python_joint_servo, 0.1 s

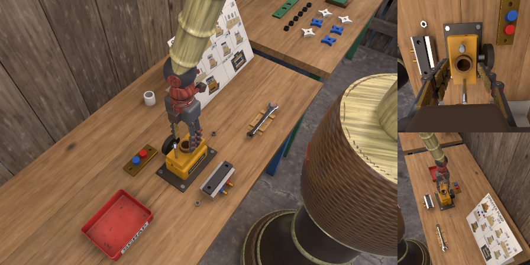R joints 1 34 41 86 1 19 -72, 558 -5 148, 0 0 -100, 94 -34 -1, 60. Torso joints 455. Camera 354 503 902, 18 -58 -80, -96 -29 0
arm.servo_j([0.014, 0.595, 0.723, 1.499, 0.015, 0.324, -1.254])
arm.gripper.move(0.060)
torso.move(0.455)

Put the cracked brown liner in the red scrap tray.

arm.servo_j([0.014, 0.602, 0.724, 1.494, 0.015, 0.321, -1.254])
